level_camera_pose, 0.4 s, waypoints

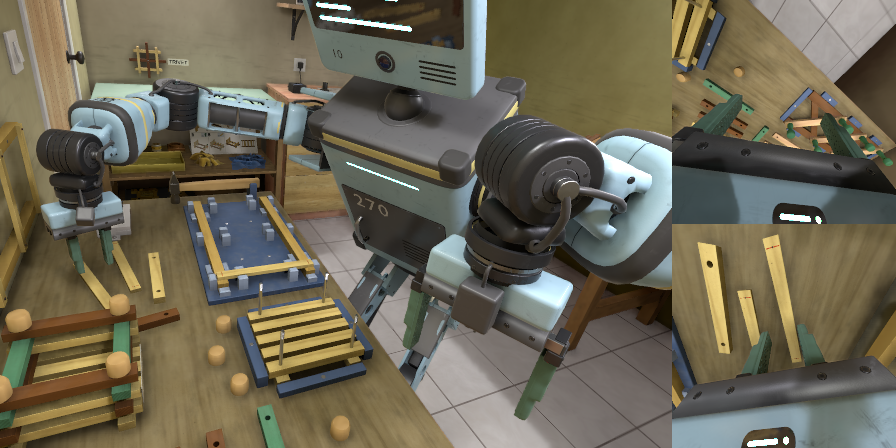R -398 451 641, 1 100 1, -69 1 -72, 38. L 162 296 299, 0 100 0, 76 0 -65, 110. Base. Camera 505, 5 45 89, 99 -11 0
R400613410501600501431501428038 L540574325500600500576500435110 B500500500

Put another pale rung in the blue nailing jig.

R401623407500600500429500429038
